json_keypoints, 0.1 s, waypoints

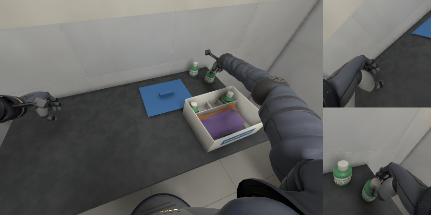R 764 -543 92, 34 5 -94, 64 -74 19, 25, tips 15 23 124, 21 65 125, 4 63 125, -13 58 122, -28 60 110. L 522 286 212, 14 -1 -99, -99 6 -14, 28, tips 15 -25 124, 21 -68 125, 4 -68 126, -12 -69 122, -28 -71 109. Base. Head -15 50. Camera 125 -20 607, 62 -17 -77, -26 -97 0
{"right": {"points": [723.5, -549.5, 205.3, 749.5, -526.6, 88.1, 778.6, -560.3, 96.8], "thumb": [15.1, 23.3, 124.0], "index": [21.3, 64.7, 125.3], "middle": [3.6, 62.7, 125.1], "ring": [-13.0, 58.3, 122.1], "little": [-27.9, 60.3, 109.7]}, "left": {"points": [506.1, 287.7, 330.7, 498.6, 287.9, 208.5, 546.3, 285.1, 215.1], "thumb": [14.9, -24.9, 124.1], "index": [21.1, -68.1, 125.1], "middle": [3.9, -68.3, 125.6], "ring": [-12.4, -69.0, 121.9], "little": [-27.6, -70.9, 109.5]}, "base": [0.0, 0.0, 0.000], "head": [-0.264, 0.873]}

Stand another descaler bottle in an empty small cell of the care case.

{"right": {"points": [723.2, -550.9, 205.7, 754.3, -531.8, 90.3, 773.9, -554.5, 95.9], "thumb": [16.1, 36.8, 120.5], "index": [20.9, 55.7, 123.0], "middle": [3.8, 57.9, 123.7], "ring": [-13.0, 57.5, 122.0], "little": [-27.8, 59.3, 109.7]}, "left": {"points": [506.1, 287.9, 330.6, 498.5, 288.0, 208.4, 546.5, 285.2, 215.1], "thumb": [14.6, -24.2, 124.8], "index": [21.2, -68.2, 125.3], "ring": [-12.4, -69.1, 121.8], "little": [-28.0, -71.0, 109.6]}, "head": [-0.268, 0.874]}
